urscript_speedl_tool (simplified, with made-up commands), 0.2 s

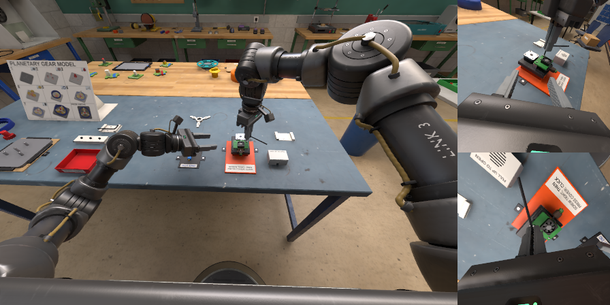R 80 421 482, 0 100 0, -62 0 -79, 3. L -74 422 447, 84 34 41, 44 0 -90, 60. Base. Head 1 48. Camera 523, 0 74 68, 100 0 0

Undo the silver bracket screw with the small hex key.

right: speedl(in_tool([-0.001, 0.004, 0.002, -0.01, 0.01, 1.58]), a=5)
right: rq_move(255)
left: speedl(in_tool([0.000, 0.000, 0.000, 0.00, 0.00, 0.00]), a=5)
left: rq_move(115)
set_base([0.000, 0.000, 0.00])
set_head([0.00, 0.00])
